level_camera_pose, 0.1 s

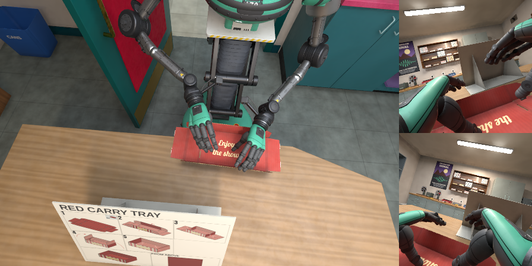R 74 660 271, 42 64 -64, -9 -67 -74, 88, tips 12 -3 125, 21 99 125, 4 99 125, -12 100 122, -27 95 107. L 162 713 230, -55 64 -53, 6 66 75, 96, tips 16 9 124, 21 -106 124, 4 -106 125, -13 -107 122, -28 -104 102. Base. Camera 765, 3 91 41, 100 -4 0
R519665318542564436491433426088t500500500i500500500m500500500r500500500l500500500 L540678307445564447506566575096t500500500i500500500m500500500r500500500l500500500 B500500500

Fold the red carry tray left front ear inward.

R510663309542564436491433426096t503491498i500506499m500508500r500507500l500507496 L540682308445564446506567574096t489529484
